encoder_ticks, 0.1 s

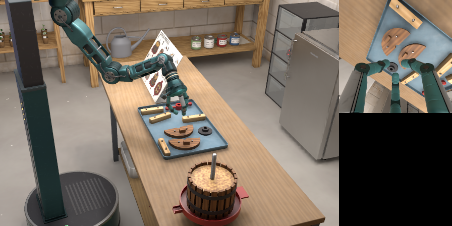R joints 37 31 86 -35 -79 -125, 481 -387 160, 19 -18 -97, 8 98 -17, 31, tips 0 -24 152, 21 12 152, -21 12 152. Torso joints 702. Base. Camera -297 -1844 1143, 38 77 -52, 90 -43 2
2471,2405,3022,1654,1151,631,31,0,-24,152,21,12,152,-21,12,152,702,0,0,2048

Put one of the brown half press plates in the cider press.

2446,2411,2927,1646,1179,678,32,0,-23,152,21,11,152,-20,12,152,702,0,0,2048
